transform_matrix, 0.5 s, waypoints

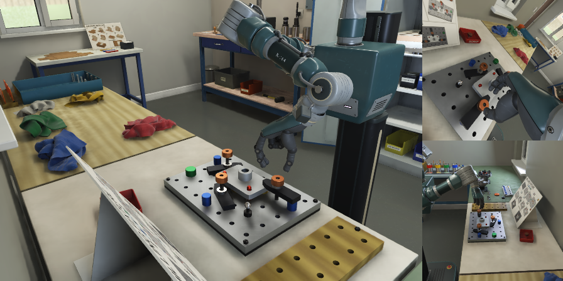R 438 77 106, 0 0 -100, 33 -94 0, 41, tips 14 19 125, 24 74 125, 6 75 126, -10 41 63, -22 40 57. Base. Camera 965 539 484, -54 -74 -41, -80 60 -4
matrix: 0.944 0.329 0.002 0.438 0.329 -0.944 0.004 0.077 0.003 -0.003 -1.000 0.106; gripper: 0.041; thumb: 0.014 0.019 0.125; index: 0.024 0.074 0.125; middle: 0.006 0.075 0.126; ring: -0.010 0.041 0.063; little: -0.022 0.040 0.057
base: 0.000 0.000 0.000

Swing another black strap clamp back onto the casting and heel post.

matrix: 0.218 0.976 0.005 0.465 0.976 -0.218 0.002 0.061 0.004 0.005 -1.000 0.114; ring: -0.010 0.040 0.066; little: -0.022 0.040 0.058
